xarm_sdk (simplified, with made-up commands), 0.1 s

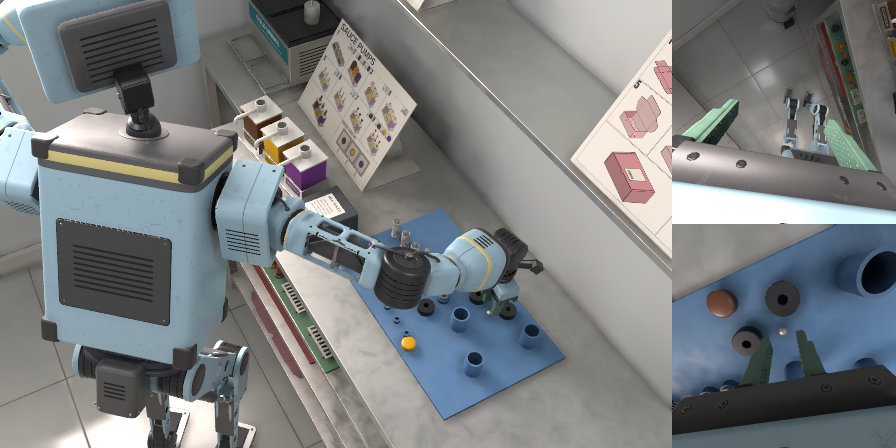R 168 -777 55, -2 -1 -100, -84 -54 2, 32. L 358 244 408, 0 0 -100, 0 -100 0, 110. Base. Camera -948 -633 1578, 64 14 -76, 22 -97 1
right.set_servo_cartesian([167.6, -776.7, 55.2, 179.0, 0.0, -57.3])
right.set_gripper_position(243)
left.set_servo_cartesian([357.6, 243.5, 408.2, 180.0, -0.1, 0.0])
left.set_gripper_position(850)
base.move(0.0, 0.0, 0.0)

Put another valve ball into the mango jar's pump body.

right.set_servo_cartesian([167.5, -778.2, 46.2, 179.5, 0.1, -56.8])
left.set_servo_cartesian([357.4, 243.4, 407.9, 180.0, -0.1, 0.0])
base.move(-0.1, -0.1, 0.0)
